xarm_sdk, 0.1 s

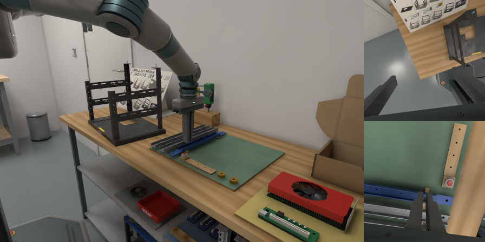R 648 -413 865, -1 0 -100, -97 -23 1, 8. L 479 392 1306, -1 0 -100, 0 -100 0, 128. Base. Camera 180 -1123 1219, 50 81 -31, 85 -53 0
right.set_servo_cartesian([648.3, -413.5, 865.4, 179.5, 0.3, -76.5])
right.set_gripper_position(52)
left.set_servo_cartesian([478.8, 391.6, 1306.0, -179.7, 0.4, -0.1])
left.set_gripper_position(850)
base.move(0.0, 0.0, 0.0)

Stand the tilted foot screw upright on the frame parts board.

right.set_servo_cartesian([646.6, -413.0, 867.7, 179.7, 0.2, -76.4])
right.set_gripper_position(0)
left.set_servo_cartesian([474.6, 392.6, 1307.4, -179.7, 0.3, 0.0])
base.move(10.7, -17.1, -1.8)
